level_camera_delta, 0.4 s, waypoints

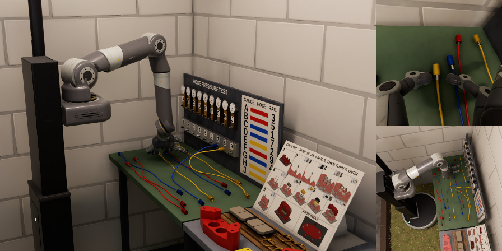R -146 800 2478, -11 70 70, 96 -11 26, 28, tips 0 -27 158, 30 125 157, 0 24 160, -30 125 157. Base. Camera 830, 0 26 97, 100 1 0

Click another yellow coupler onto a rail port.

R496520511500501499487t500506500i500500500m500492499r500500500 B500500500
